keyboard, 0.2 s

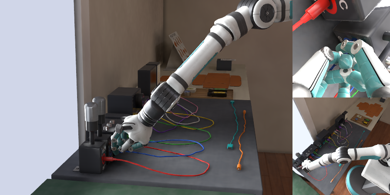R -90 480 1390, -58 77 28, 17 -22 96, 15, tips 0 13 125, 4 -8 143, 1 14 146, 15 -11 104, 22 8 80. Base. Camera 519, 0 21 98, 100 0 0

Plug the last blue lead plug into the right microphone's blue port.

> a1 z3
